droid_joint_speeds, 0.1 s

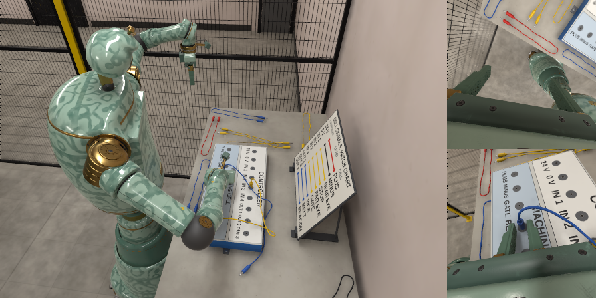R joints 66 37 -99 110 -135 29 1, 396 13 78, 20 74 -64, 97 -25 0, 21. L joints -9 89 36 127 157 -139 92, 302 408 325, 0 0 -100, 0 -100 0, 110. Torso joints 408. Base. Camera 309 -888 1024, 7 74 -67, 99 -12 -2

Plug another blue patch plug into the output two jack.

[0.44, 0.34, 0.01, 0.53, 0.25, 0.24, 0.00, 0.81, 0.00, 0.00, 0.00, -0.02, 0.00, -0.01, -0.02, 0.00, -0.003, 0.000, 0.000, 0.00]
